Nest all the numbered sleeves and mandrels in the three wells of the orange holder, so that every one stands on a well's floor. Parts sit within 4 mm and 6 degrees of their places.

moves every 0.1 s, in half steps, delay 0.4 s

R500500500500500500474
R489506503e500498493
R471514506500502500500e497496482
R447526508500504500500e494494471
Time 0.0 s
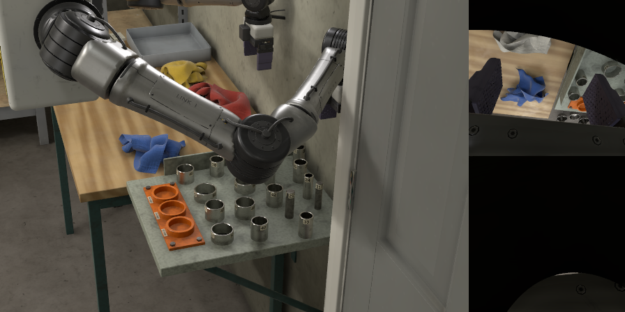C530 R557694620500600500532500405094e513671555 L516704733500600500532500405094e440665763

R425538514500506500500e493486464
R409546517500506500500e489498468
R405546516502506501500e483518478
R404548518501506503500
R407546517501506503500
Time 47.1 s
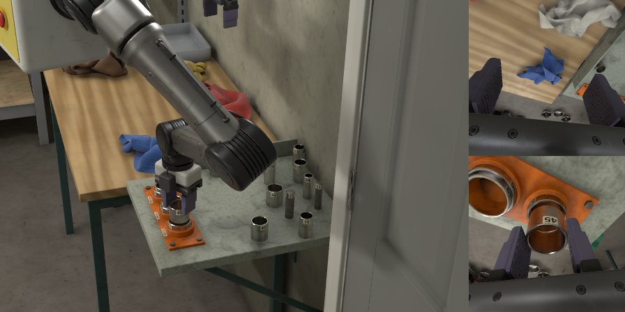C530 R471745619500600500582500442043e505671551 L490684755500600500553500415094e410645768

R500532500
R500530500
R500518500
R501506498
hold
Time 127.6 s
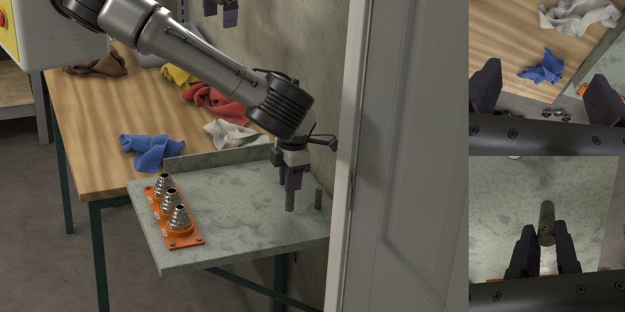C530 R535741637500600500534500406020e523655567 L490684755500600500553500415094e410645768

R456476500
R424470500
R402470498
R390472498
R387474499e495510497
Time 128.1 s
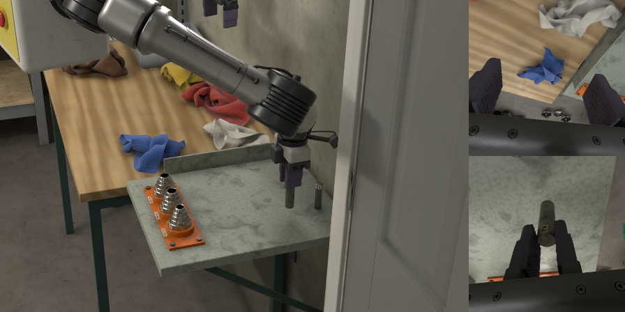C530 R532738637500600500534500406020e523653565 L491684755500600500553500415094e410645768

R386476501
R388476502
R386476501
R385480498
R387484499e483540534
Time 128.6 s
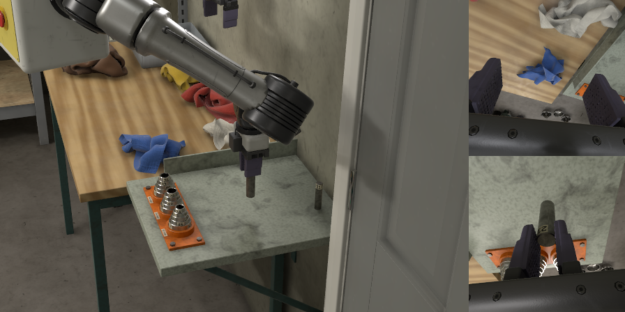C530 R505731636501600500534500406020e521655562 L490684755500600500553500415094e410646768

R393490500e480542539
R418502501e479540532
R446514501e481532521
R475512499
hold
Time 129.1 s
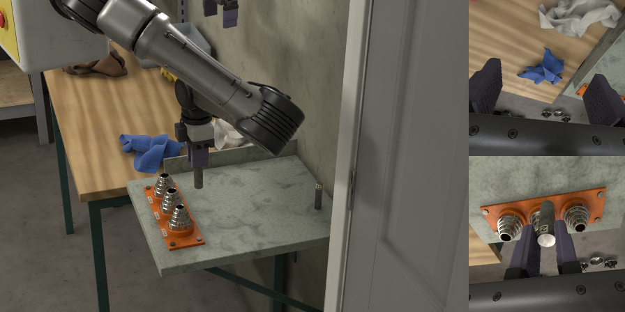C530 R475725636501600500534500406020e517665569 L490684755500600500553500415094e410645768

hold
hold
hold
R502506501
R503514499
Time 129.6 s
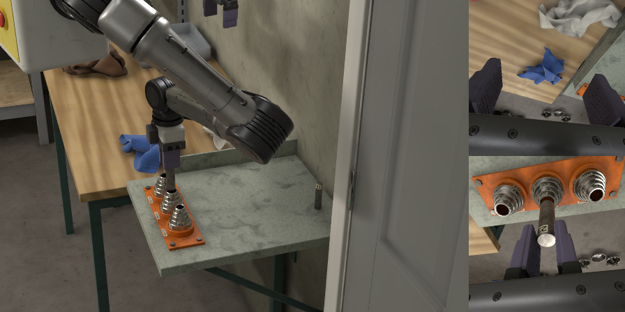C530 R465727636500600500534500406020e514670572 L490684755500600500553500415094e410645768

R501524498
R500534500
R500548500
R500560500
R500556500e488514505
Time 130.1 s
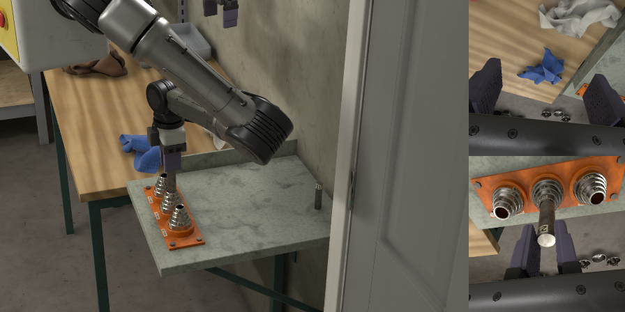C530 R465730636500600500534500406020e513670571 L490684755500600500553500415094e410645768

R500542500
R502520501
R500506500
hold
hold
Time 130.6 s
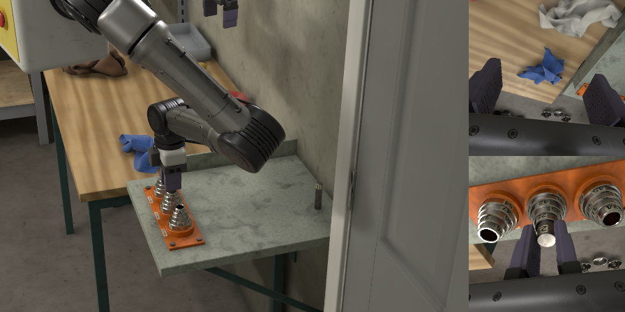C530 R465743636500600500534500406020e510674571 L490684755500600500553500415094e410645768

R500500500500500500510
R500500500500500500509
hold
hold
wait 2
R504492500
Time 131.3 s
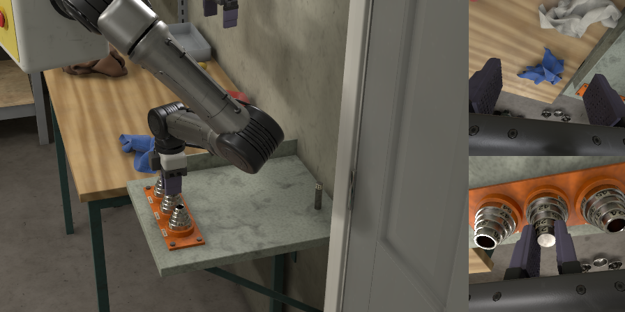C530 R465745636500600500534500406020e510675572 L490684755500600500553500415094e410645768

R513476501
R539468504
R574472508501500498500
R598478511e534452485
R607484511502500497500e535450488
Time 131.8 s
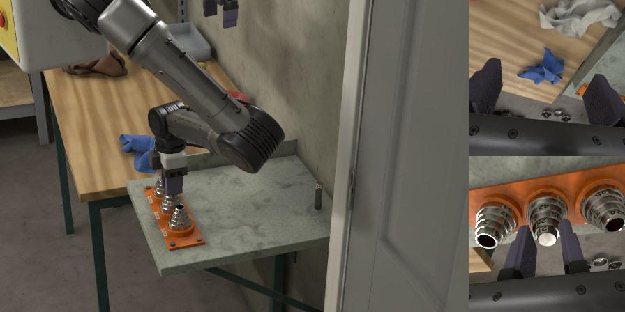C530 R466744636500600500534500406029e510675572 L490684755500600500553500415094e410645768

R608490510500500496500
R605494510500500496500
R609494512
R609494512502500497500
R609492512503500495500e517468503
